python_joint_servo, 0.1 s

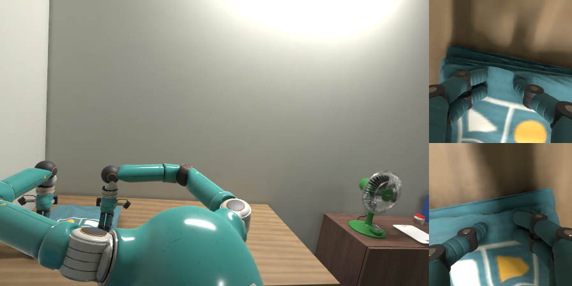R joints 125 31 -79 84 99 -89 -69, 496 62 68, 0 0 -100, -86 52 0, 29, tips 0 -24 145, 12 23 147, -12 23 147. L joints 108 68 -68 82 -86 94 24, 594 268 68, 0 0 -100, 96 -27 0, 29, tips 0 24 145, 12 -22 146, -12 -23 147. Torso joints 357. Base. Camera -525 395 669, 77 -61 -18, -60 -79 14
right.servo_j([2.184, 0.542, -1.378, 1.458, 1.721, -1.547, -1.209])
right.gripper.move(0.029)
right.move_thumb(0.000, -0.024, 0.145)
right.move_index(0.012, 0.023, 0.147)
right.move_middle(-0.012, 0.023, 0.147)
left.servo_j([1.891, 1.190, -1.194, 1.439, -1.498, 1.638, 0.412])
left.gripper.move(0.029)
left.move_thumb(0.000, 0.024, 0.145)
left.move_index(0.012, -0.022, 0.146)
left.move_middle(-0.012, -0.023, 0.147)
torso.move(0.357)
base.move(0.000, 0.000, 0.000)

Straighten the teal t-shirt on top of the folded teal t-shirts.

right.servo_j([2.180, 0.541, -1.380, 1.458, 1.719, -1.545, -1.209])
right.gripper.move(0.030)
left.servo_j([1.886, 1.189, -1.195, 1.439, -1.500, 1.632, 0.412])
left.gripper.move(0.030)
left.move_index(0.012, -0.023, 0.147)
